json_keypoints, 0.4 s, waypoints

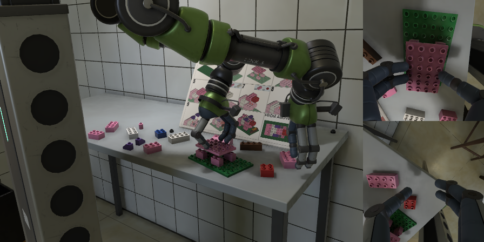R 368 -297 803, 0 0 -100, -57 -82 0, 42, tips 0 -30 146, 12 29 146, -12 29 147. L 307 -77 785, 3 0 -100, -100 0 -3, 47, tips 0 33 129, 12 -31 131, -12 -31 131. Base. Camera -265 -711 1138, 56 77 -31, 80 -60 -6
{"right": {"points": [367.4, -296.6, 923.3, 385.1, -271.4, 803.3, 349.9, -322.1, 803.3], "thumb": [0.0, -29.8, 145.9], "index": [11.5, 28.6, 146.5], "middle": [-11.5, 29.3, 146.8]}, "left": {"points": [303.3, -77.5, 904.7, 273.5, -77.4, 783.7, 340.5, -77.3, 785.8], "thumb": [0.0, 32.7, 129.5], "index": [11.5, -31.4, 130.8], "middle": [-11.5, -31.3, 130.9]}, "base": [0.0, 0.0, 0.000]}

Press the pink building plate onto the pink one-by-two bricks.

{"right": {"points": [367.5, -296.7, 923.1, 385.3, -271.8, 803.1, 350.2, -322.2, 803.1], "thumb": [0.0, -30.0, 145.4], "index": [11.5, 28.2, 146.5], "middle": [-11.5, 29.9, 147.0]}, "left": {"points": [302.4, -76.8, 900.2, 280.1, -76.9, 779.5, 332.1, -76.8, 781.1], "thumb": [0.0, 18.2, 123.5], "index": [11.5, -19.9, 126.8], "middle": [-11.5, -21.9, 127.8]}, "base": [-0.1, 0.0, 0.000]}
